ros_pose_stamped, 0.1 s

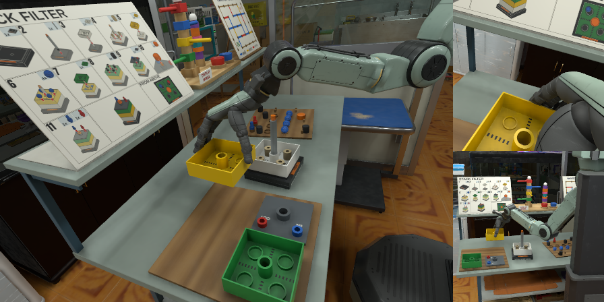R 641 480 173, 0 38 -93, 100 2 0, 115, tips 18 -19 145, 28 129 148, 5 127 150, -16 127 145. Base. Camera 316 914 494, 50 -70 -50, -85 -52 -12
pose: {position: {x: 0.6413, y: 0.4803, z: 0.1726}, orientation: {x: -0.686, y: -0.702, z: -0.137, w: 0.137}}
gripper: {position: 0.1152}
thumb: {thumb_x: 0.0183, thumb_y: -0.0189, thumb_z: 0.1449}
index: {index_x: 0.0279, index_y: 0.1285, index_z: 0.1479}
middle: {middle_x: 0.0052, middle_y: 0.1266, middle_z: 0.1496}
ring: {ring_x: -0.0161, ring_y: 0.1270, ring_z: 0.1449}
base: {forward: 0.0000, left: 0.0000, turn_left: 0.000}

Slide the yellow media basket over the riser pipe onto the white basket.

pose: {position: {x: 0.6341, y: 0.4561, z: 0.2138}, orientation: {x: -0.685, y: -0.702, z: -0.135, w: 0.138}}
gripper: {position: 0.1126}
thumb: {thumb_x: 0.0163, thumb_y: 0.0000, thumb_z: 0.1494}
index: {index_x: 0.0274, index_y: 0.1138, index_z: 0.1527}
middle: {middle_x: 0.0060, middle_y: 0.1190, middle_z: 0.1505}
ring: {ring_x: -0.0151, ring_y: 0.1237, ring_z: 0.1459}
